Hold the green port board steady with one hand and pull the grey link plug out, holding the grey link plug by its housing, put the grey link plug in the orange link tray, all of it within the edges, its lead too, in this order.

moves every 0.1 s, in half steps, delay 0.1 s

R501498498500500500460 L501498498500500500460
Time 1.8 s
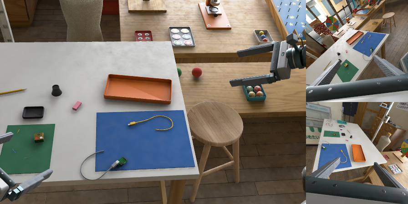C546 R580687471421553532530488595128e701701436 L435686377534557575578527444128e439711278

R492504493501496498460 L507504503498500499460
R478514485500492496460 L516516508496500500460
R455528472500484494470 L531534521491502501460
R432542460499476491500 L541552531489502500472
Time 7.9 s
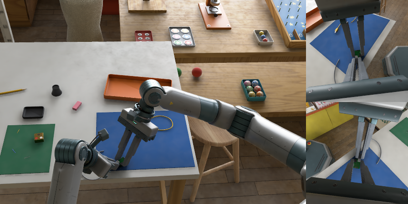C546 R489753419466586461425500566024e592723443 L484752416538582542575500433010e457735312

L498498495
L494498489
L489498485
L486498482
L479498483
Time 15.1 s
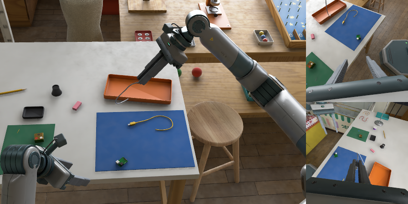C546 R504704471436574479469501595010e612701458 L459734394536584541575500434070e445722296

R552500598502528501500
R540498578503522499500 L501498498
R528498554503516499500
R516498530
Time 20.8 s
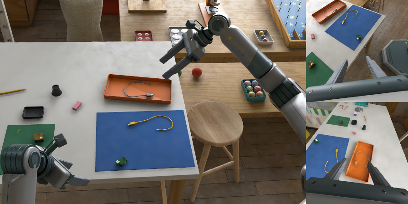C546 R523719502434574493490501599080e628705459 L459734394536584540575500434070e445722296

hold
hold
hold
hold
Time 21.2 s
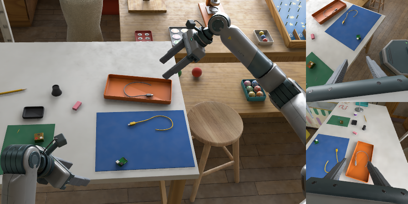C546 R523719502434574493490501599080e629705459 L459734394536584540575500434070e445722296

hold
hold
hold
hold
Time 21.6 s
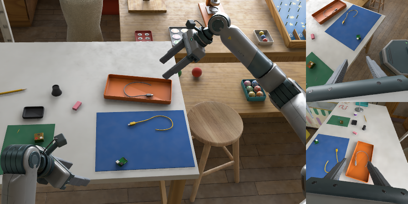C546 R523719502434574493490501599080e629705459 L459734394536584540575500434070e445722296

done
